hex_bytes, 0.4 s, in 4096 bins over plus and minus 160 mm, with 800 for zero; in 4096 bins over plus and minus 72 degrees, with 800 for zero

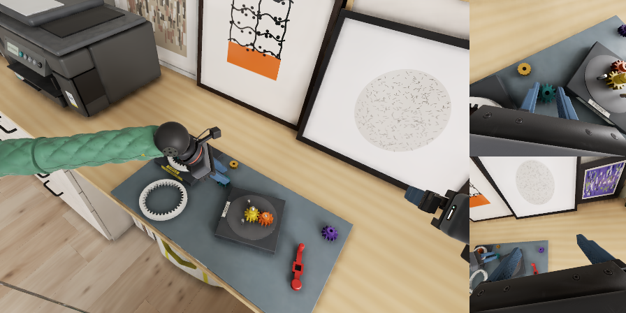R 322 327 206, 29 67 68, 90 6 -44, 110. L -16 642 521, 61 78 11, 18 0 -98, 34. Camera 685, 2 73 68, 100 -3 0

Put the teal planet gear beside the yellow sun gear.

8008008008008008000007F77FA8078007FB801E77
